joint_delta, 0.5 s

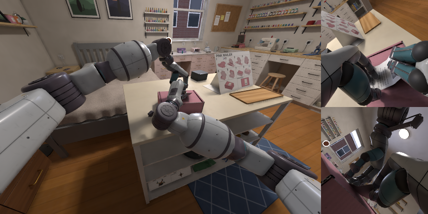R joints 95 26 -65 117 -37 -102 50, 823 -87 916, 70 -54 -47, 55 0 83, 0, tips 22 47 152, 26 64 155, 9 56 79. L joints 128 22 -74 73 94 -71 -17, 892 -55 898, -2 5 -100, -39 92 5, 25, tips 21 -35 153, 30 -80 154, 6 -81 154. Torso joints 218. Base. Head 4 34. Camera 285 6 1181, 83 6 -56, 7 -100 0

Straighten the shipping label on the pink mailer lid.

R501501505510502494490503t500490500i499511500m500499504 L498498496498499496499503t500500500i500495502m500499502 B500500500 E499500
